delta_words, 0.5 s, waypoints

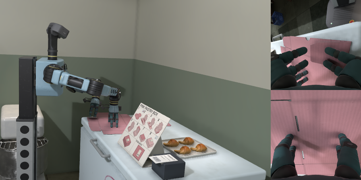R -119 598 2017, 0 100 0, -21 0 98, 112, tips 18 -66 131, 19 66 131, -19 66 131, -19 -66 131. L -275 583 2114, -4 81 -58, -19 56 80, 37, tips 19 27 111, 19 -26 111, -19 -26 111, -19 26 110. Base. Camera 612, 1 17 99, 100 -6 0

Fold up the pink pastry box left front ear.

R down 9 tipaway 0 close 11t500505502i500497501m500498501r500505502 L right 12 up 85 away 16 tipaway 6 ccw 3 tipright 5t500500499i500500500m500500500r500501500 B500500500
